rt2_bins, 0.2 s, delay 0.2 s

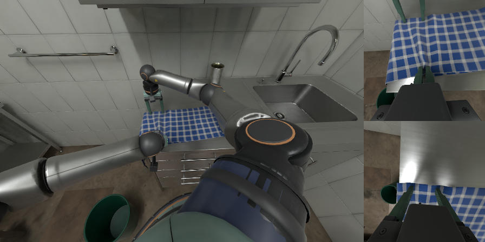R 532 -333 924, 0 -1 -100, -66 -75 0, 58. L 370 -221 927, 43 -40 -81, -68 -74 0, 6. Head -48 48. Camera 91 -58 1399, 45 -50 -74, -74 -67 0

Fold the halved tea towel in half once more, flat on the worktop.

0 128 128 128 128 128 128 68 128 128 128 128 128 128 242 128 128
